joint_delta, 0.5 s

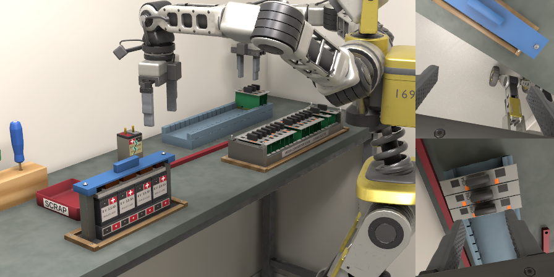R joints 105 63 -107 69 -83 90 -67, 486 -477 151, 0 0 -100, -95 32 0, 50. L joints -26 124 30 94 120 -87 20, 419 381 265, 0 0 -100, 0 -100 0, 110. Torso joints 422. Base. Camera -183 1695 687, 33 -89 -32, -94 -35 -1

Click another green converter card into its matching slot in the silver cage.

R457503496509497452506500
